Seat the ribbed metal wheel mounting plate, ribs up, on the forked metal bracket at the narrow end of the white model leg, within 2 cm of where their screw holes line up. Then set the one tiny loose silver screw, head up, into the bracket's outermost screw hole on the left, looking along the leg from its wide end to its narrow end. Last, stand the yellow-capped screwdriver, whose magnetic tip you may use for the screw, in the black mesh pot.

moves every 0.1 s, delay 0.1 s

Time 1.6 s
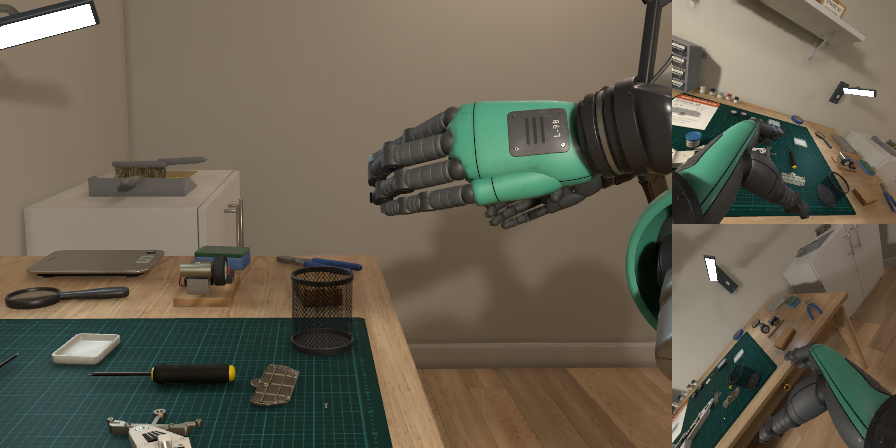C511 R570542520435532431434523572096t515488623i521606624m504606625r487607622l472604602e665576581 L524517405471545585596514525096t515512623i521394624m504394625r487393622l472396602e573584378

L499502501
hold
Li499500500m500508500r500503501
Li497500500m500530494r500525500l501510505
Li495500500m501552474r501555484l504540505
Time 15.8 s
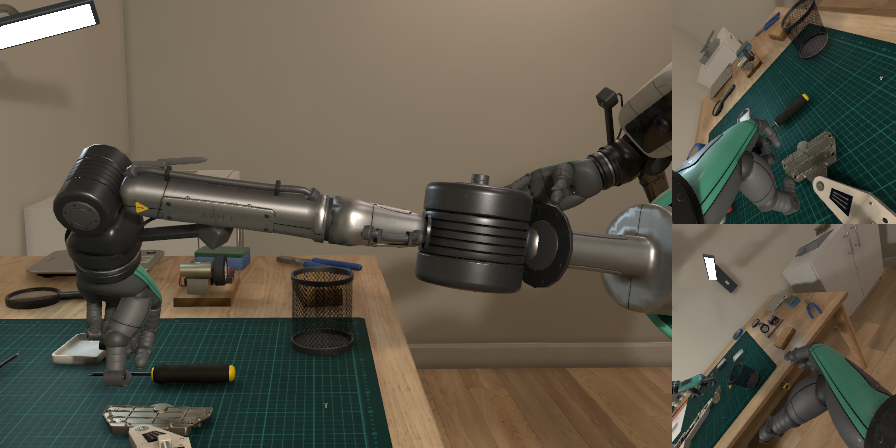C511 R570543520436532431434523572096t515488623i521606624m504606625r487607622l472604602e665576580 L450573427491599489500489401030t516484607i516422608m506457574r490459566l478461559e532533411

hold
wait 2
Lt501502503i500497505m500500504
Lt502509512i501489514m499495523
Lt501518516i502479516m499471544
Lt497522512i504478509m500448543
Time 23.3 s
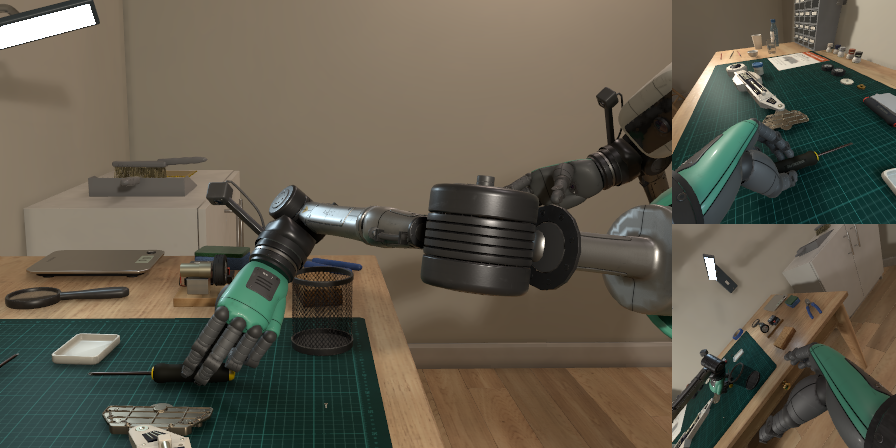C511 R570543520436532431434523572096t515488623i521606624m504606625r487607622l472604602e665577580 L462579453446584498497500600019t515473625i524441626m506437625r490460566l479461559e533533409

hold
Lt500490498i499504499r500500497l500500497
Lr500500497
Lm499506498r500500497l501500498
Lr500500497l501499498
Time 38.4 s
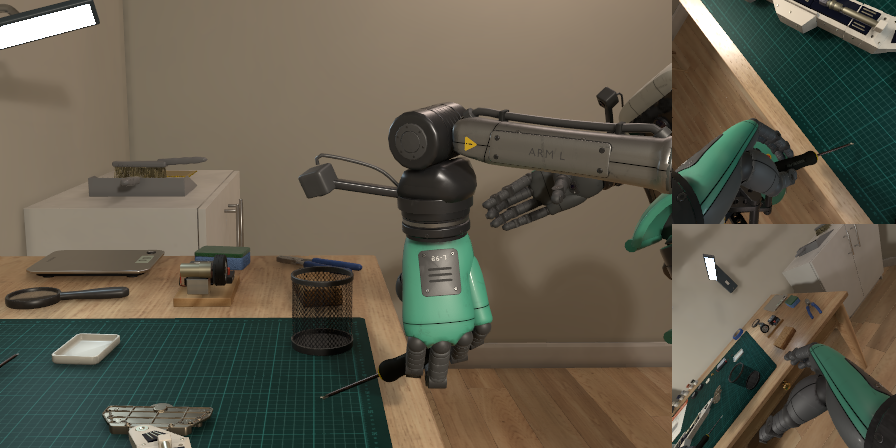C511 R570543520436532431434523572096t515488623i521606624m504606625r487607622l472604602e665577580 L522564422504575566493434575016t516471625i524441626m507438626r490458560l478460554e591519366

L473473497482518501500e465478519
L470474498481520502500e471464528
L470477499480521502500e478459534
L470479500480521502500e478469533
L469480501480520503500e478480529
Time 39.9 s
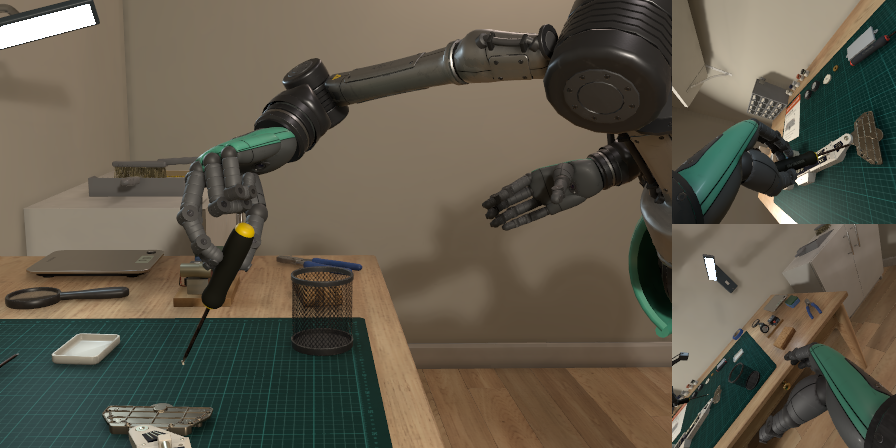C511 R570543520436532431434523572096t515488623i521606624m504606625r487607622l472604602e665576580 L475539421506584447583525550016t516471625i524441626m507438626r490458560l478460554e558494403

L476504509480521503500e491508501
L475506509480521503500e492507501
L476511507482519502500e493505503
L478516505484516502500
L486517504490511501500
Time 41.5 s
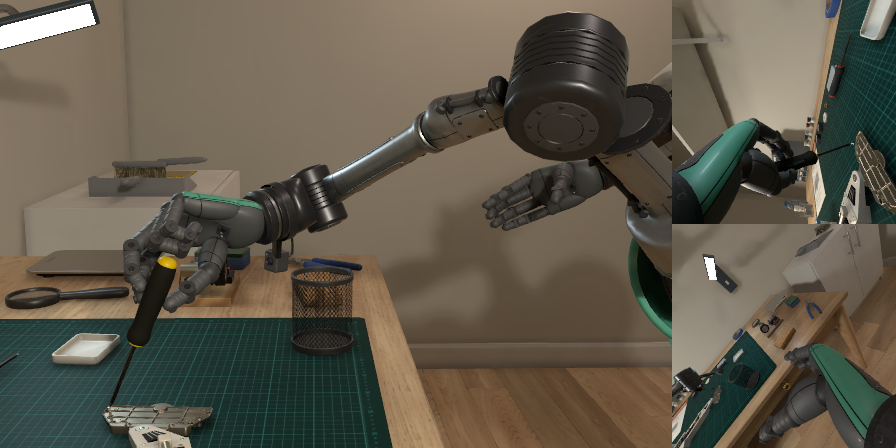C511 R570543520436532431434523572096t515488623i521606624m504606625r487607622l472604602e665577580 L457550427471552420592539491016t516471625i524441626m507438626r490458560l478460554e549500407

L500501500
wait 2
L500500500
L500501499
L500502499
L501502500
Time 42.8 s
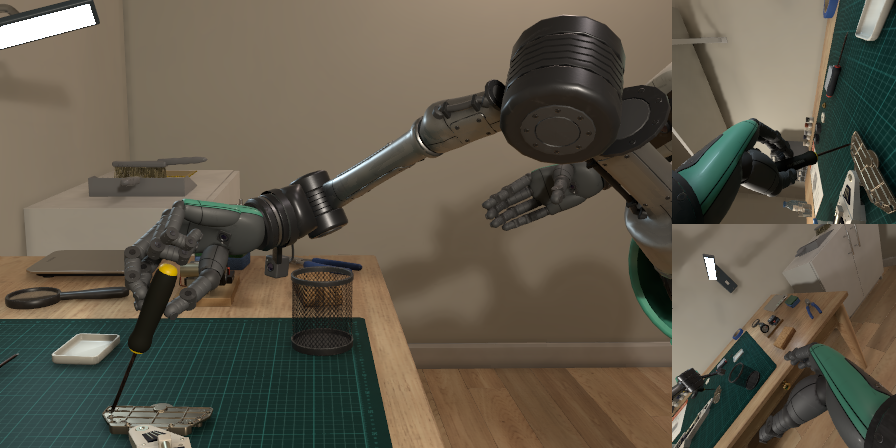C511 R570543520436532431434523572096t515488623i521606624m504606625r487607622l472604602e665577580 L457552427471552420592539491016t516471625i524441626m507438626r490458560l478460554e549501407

L497500500
L497499500
L498499500
L498499500
L497499500
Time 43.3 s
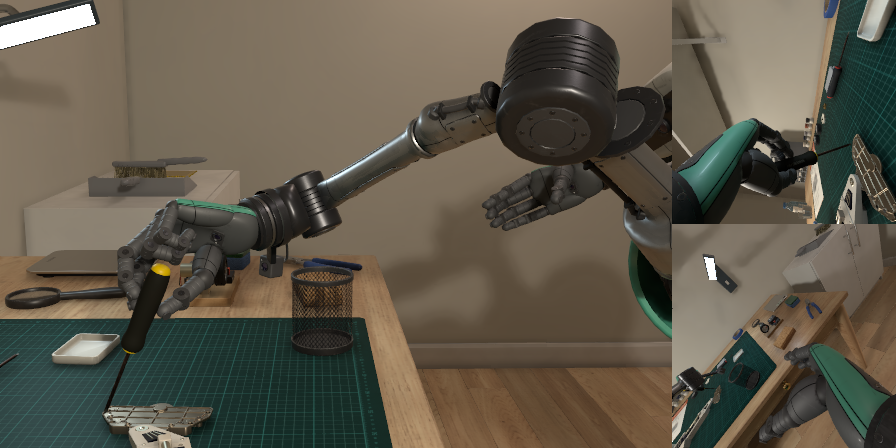C511 R570543520436532431434523572096t515488623i521606624m504606625r487607622l472604602e665577580 L455552427471552420592539491016t516471625i524441626m507438626r490458560l478460554e548501408

L497498500
L498497500
L498494500
L499492500
L500494500
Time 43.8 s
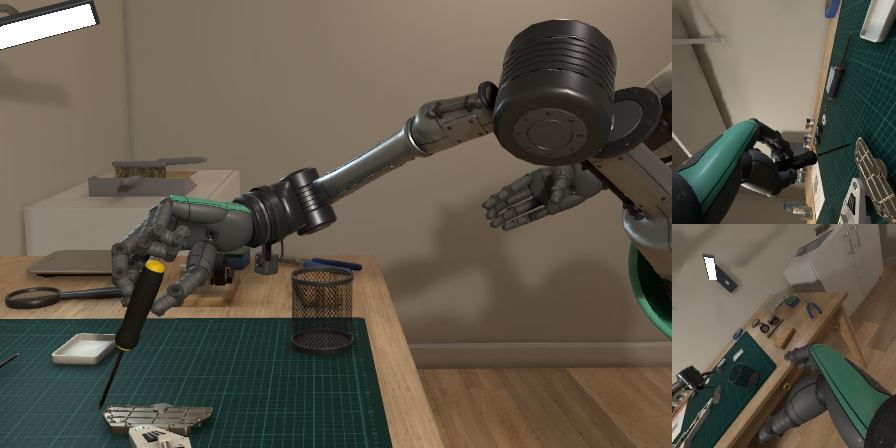C511 R570543520436532431434523572096t515488623i521606624m504606625r487607622l472604602e665577580 L454551427471552420592539491016t516471625i524441626m507438626r490458560l478460554e547501408

hold
hold
L501488500
L503475503500501499500
L512469515499506497500e509495490
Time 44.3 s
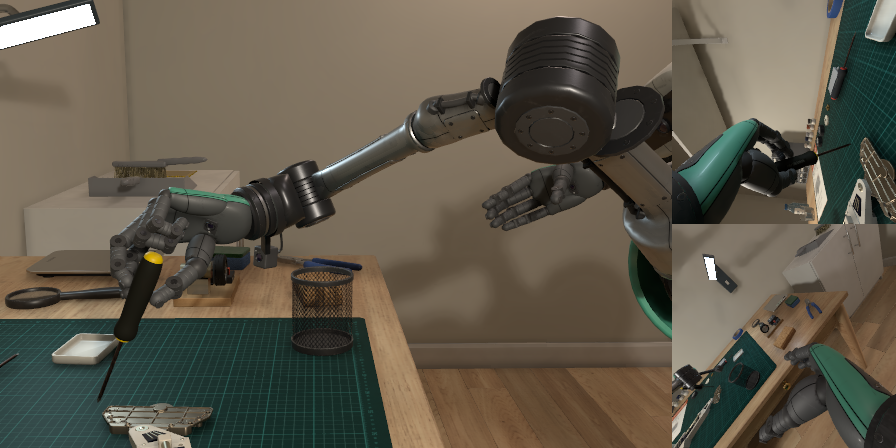C511 R570543520436532431434523572096t515488623i521606624m504606625r487607622l472604602e665577580 L454548427471552420592539491016t516471625i524441626m507438626r490458560l478460554e548501408

L522469527499510495500e512494488
L528470534498512494500
L529472537498513494500e511494492
L530473537498513494500e506499492
L530473536498513493500
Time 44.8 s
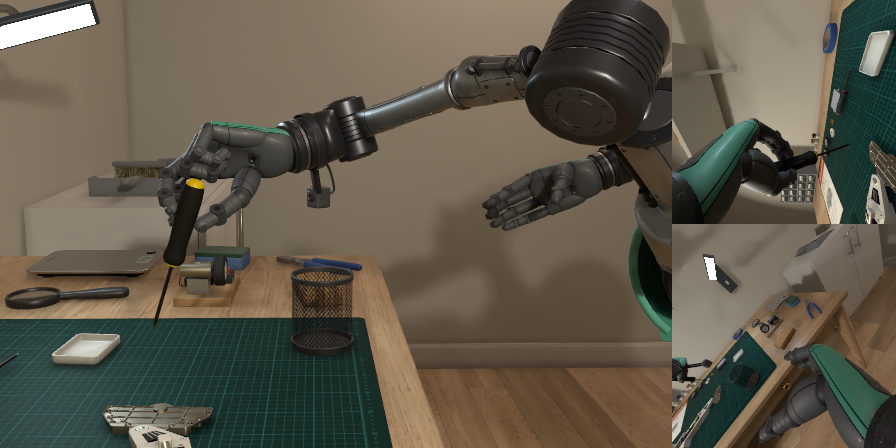C511 R570543520436532431434523572096t515488623i521606624m504606625r487607622l472604602e666576580 L465531442461552424592530474016t516471625i524441626m507438626r490458560l478460554e555497403

L530474537498514493500
L531477538498515493500e504495501
L531485538497515493500e499501501
L530493537496516493500
L529498537495517493500
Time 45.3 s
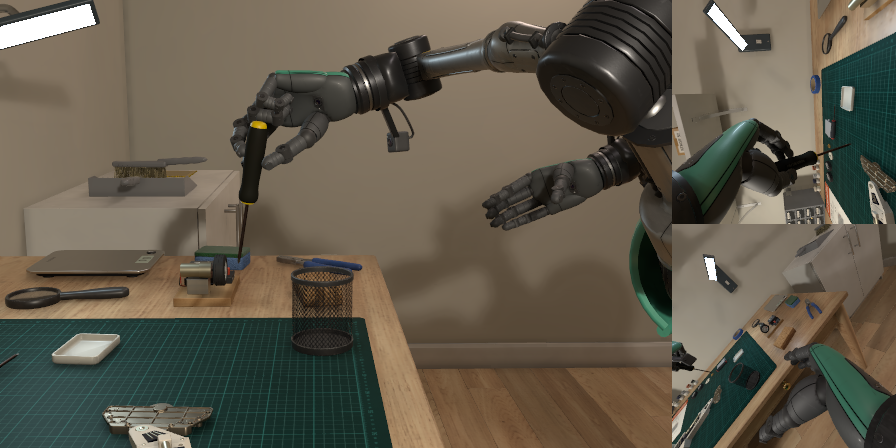C511 R570543520436532431434523572096t515488623i521606624m504606625r487607622l472604602e666576580 L481519463449555434584517449016t516471625i524441626m507438626r490458560l478460554e557495403

L529498536495516493500
L529500534495515493500e496497509
L526502532496514494500e492502508
L517506522497510496500e494503505
L509509512499506497500
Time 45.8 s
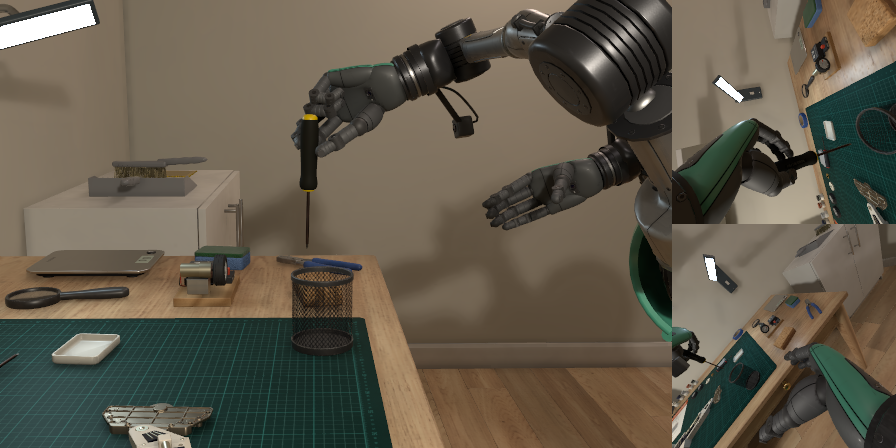C511 R570543520436532431434523572096t515488623i521606624m504606625r487607622l472604602e666576580 L496519483437556445567502425016t516471625i524441626m507438626r490458560l478460554e556493407

L504506505500503499500
hold
hold
hold
hold
hold
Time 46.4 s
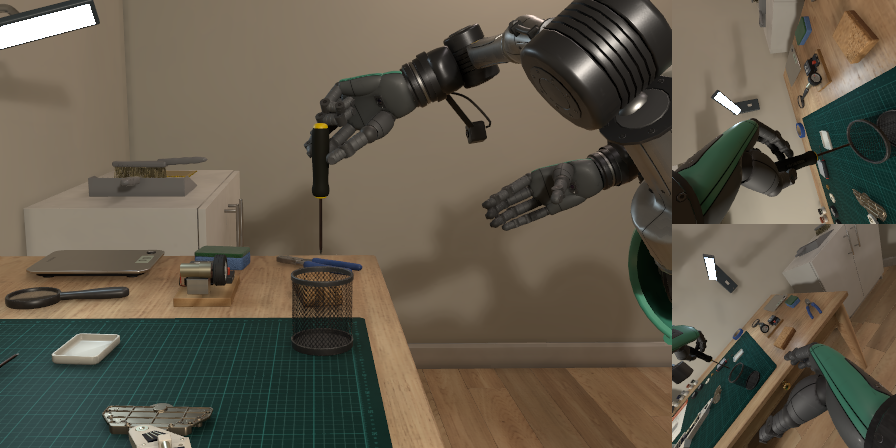C511 R570543520436532431434523572096t515488623i521606624m504606625r487607622l472604602e665577580 L498522486435556448562499422016t516471625i524441626m507438626r490458560l478460554e555494408

L499511498501500498500
L498524496503500497500
L496534495504500495500
L495537494504500494500
L494537493505500493500
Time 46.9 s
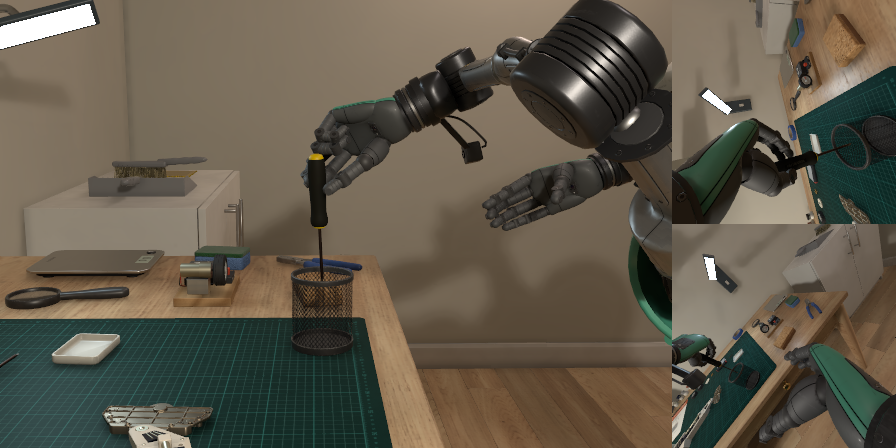C511 R570543520436532431434523572096t515488623i521606624m504606625r487607622l472604602e665577580 L497533485439562451562499422016t516471625i524441626m507438626r490458560l478460554e553497405

L493534493506500493500
L493529493506500493500
L494524494505500494500
L496517496
L499511499t500496499i500501500m500503499
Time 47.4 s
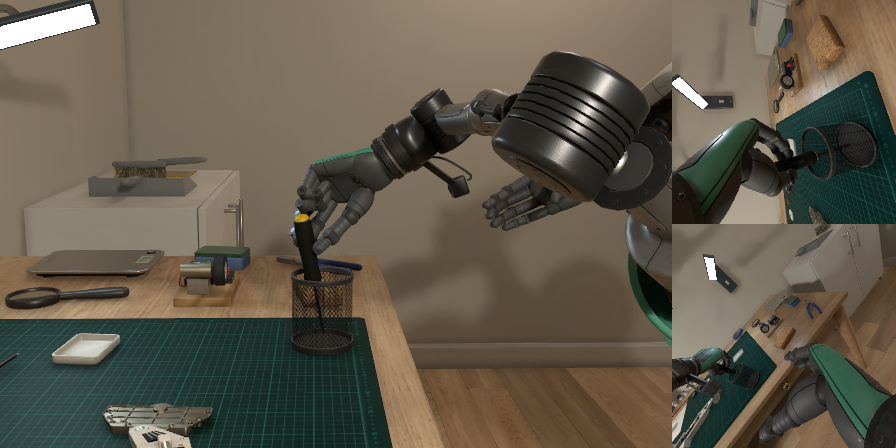C511 R570543520436532431434523572096t515488623i521606624m504606625r487607622l472604602e665577580 L494550481447573457562499422016t516471625i524441626m507438626r490458560l478460554e548508399

L500505500t500499500i500501500m500501500
Lt500501500i500499500m500499500
Lt500501500i500498500
Lt501502500i500497500m500498500
Lt500503500i500497500m500497500
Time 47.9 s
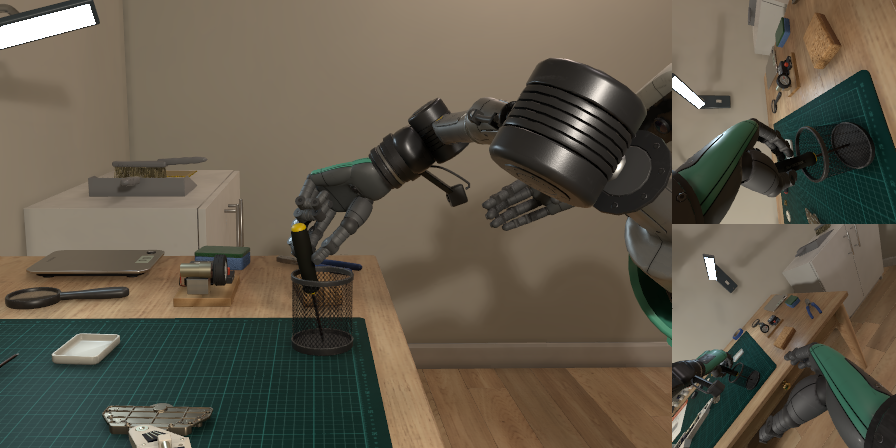C511 R570543520436532431434523572096t515488623i521606624m504606625r487607622l472604602e665577580 L493552481447573457562499422019t515472625i524440626m507437626r490458560l478460554e547509399

L501499500t500507500i500490500m500492500r500500502l500500502
Lt500511500i500486500m500488500l501502503
Lt500507500r500500502
Lr500500502l501501502
Lr500500502
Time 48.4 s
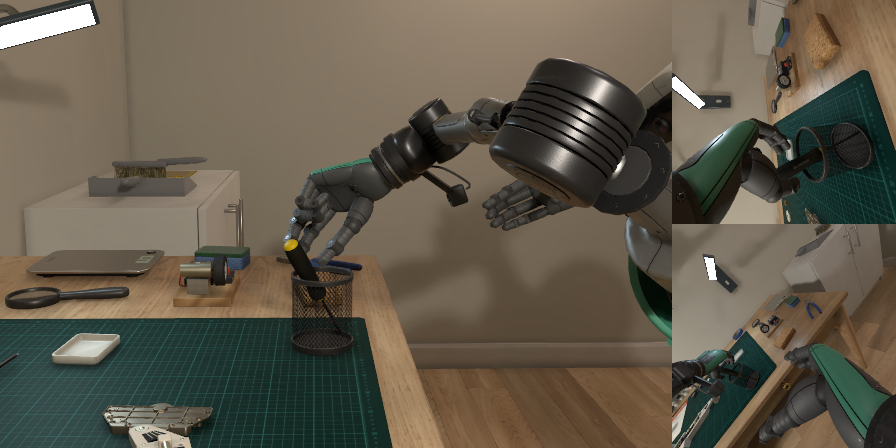C511 R570543520436532431434523572096t515488623i521606624m504606625r487607622l472604602e665577580 L494552481447573457562499422043t515483625i524425626m507425626r490459563l479461557e547509399

Lr500500502l500500501
Ll500500501
Lr500501501
Lr500501501
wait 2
L507493505r500500501
L515486511
L520480516
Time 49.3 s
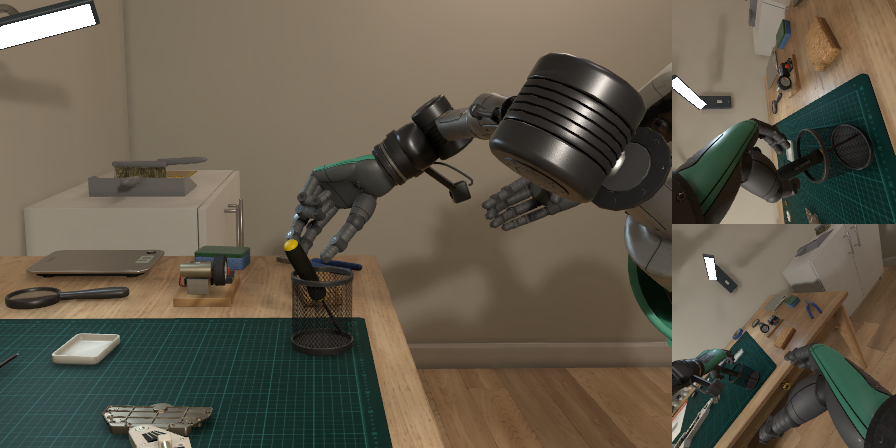C511 R570543520436532431434523572096t515488623i521606624m504606625r487607622l472604602e665577580 L495551482447573457562499422044t515483625i524424626m507424626r490460566l479461559e547508399

L522477517
L522472517
L521469517
L518473513
L512481509
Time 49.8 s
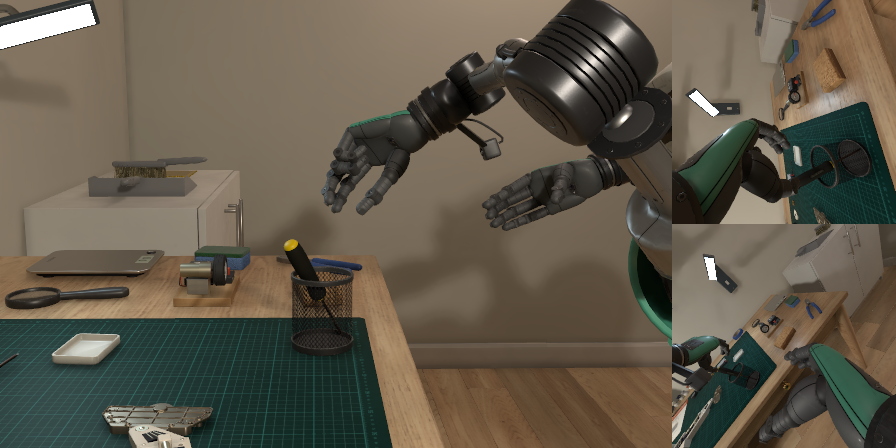C511 R570543520436532431434523572096t515488623i521606624m504606625r487607622l472604602e665577580 L506538491447573457562499422044t515483625i524424626m507424626r490460566l479461559e552497408

L506490504
hold
hold
L500500500
hold
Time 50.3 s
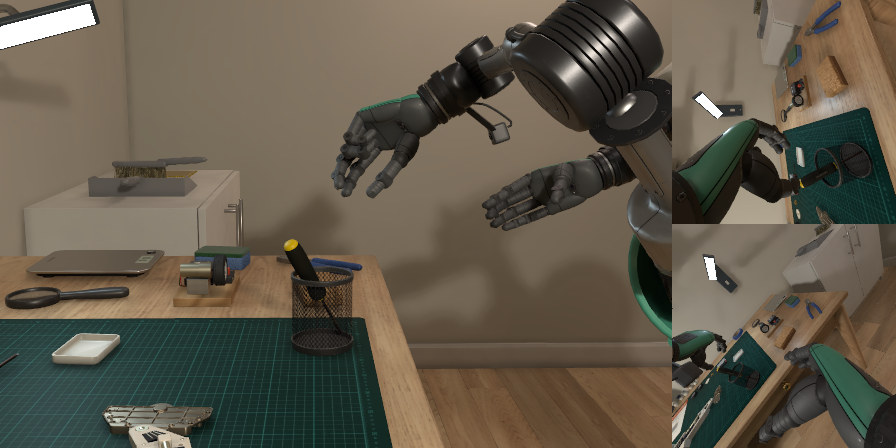C511 R570543520436532431434523572096t515488623i521606624m504606625r487607622l472604602e665577580 L509533494447573457562499422044t515483625i524424626m507424626r490460566l479461559e554494410

hold
hold
hold
hold
hold
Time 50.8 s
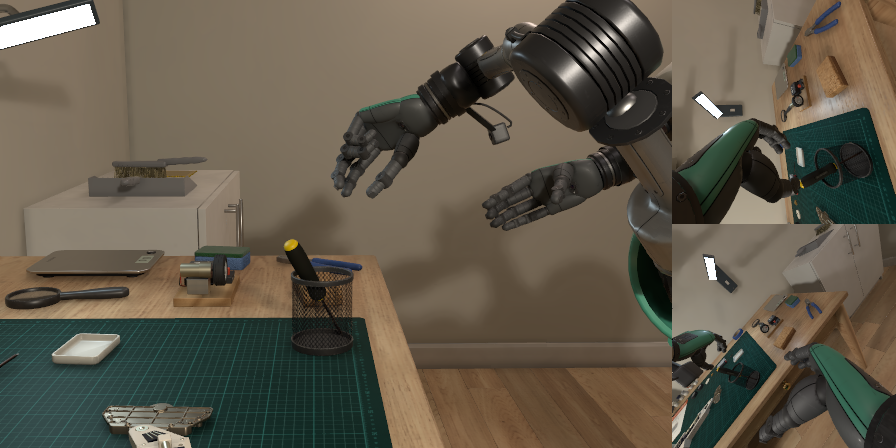C511 R570543520436532431434523572096t515488623i521606624m504606625r487607622l472604602e665577580 L509533494447573457562499422044t515483625i524424626m507424626r490460566l479461559e554494410

done
